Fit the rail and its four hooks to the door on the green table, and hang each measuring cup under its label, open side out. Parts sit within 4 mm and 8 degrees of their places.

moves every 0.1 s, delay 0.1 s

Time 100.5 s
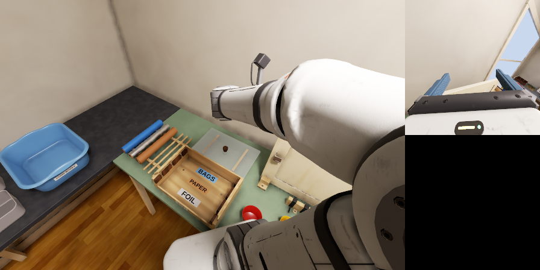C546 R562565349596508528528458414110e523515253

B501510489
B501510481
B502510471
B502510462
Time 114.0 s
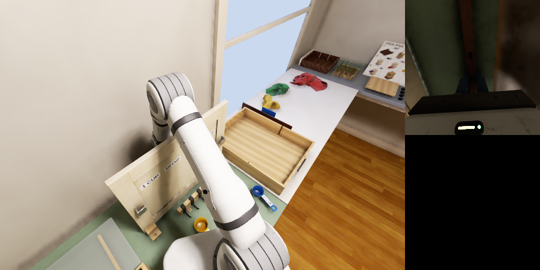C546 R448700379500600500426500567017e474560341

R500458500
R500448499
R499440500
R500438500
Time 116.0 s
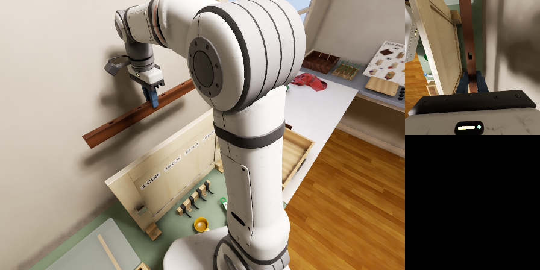C546 R450591373500600500426500567017e503519297

hold
hold
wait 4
B498500499
B493500495
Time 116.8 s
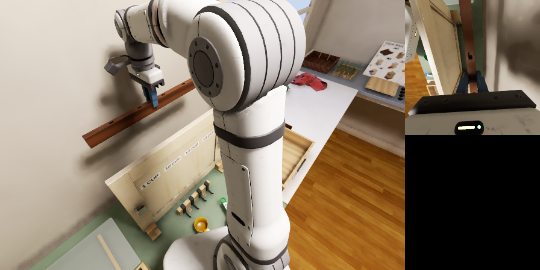C546 R450591373500600500426500567017e503519296

B486500489
B478500481
R501499498 B471501473
B464500467
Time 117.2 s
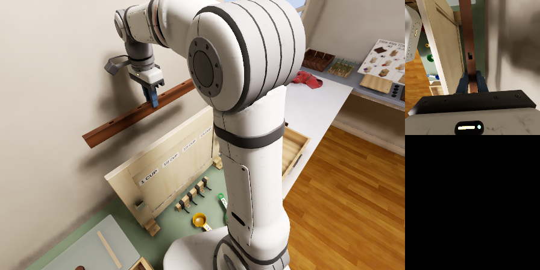C546 R450591373500600500426500567017e503519297

R501499500 B458500462
R501499499 B453500455
B449501448
R501499500500501500500 B445501443
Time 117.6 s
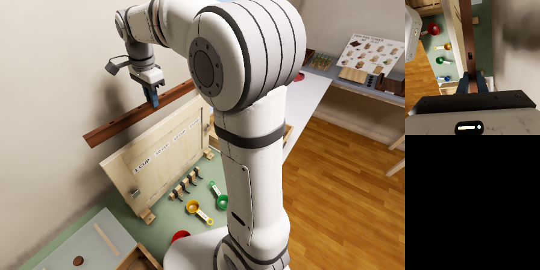C546 R451591373500600500426500567017e503519297

B443502438
B442502435
B442503433
B443504433
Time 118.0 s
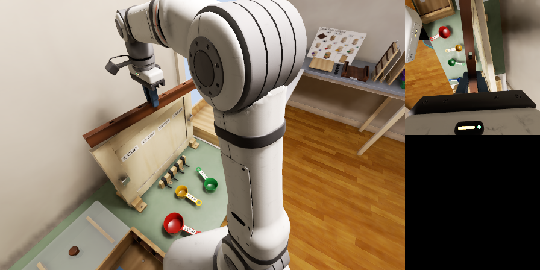C546 R451591373500600500426500568017e503519297

B445504433
B448504436
R500500501 B452505440
B457505446
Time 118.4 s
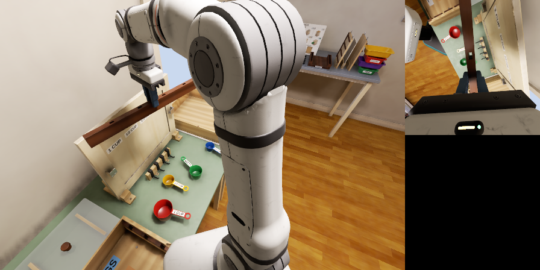C546 R451591373500600500426500568017e503519297

B463505454
R499500500 B470505463
B478505471
R499500501 B485505481
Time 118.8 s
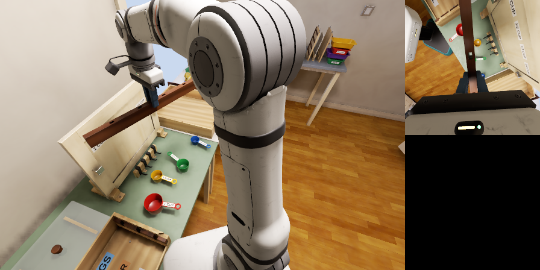C546 R451591373500600500426500568017e502519297

B492505491
hold
hold
hold
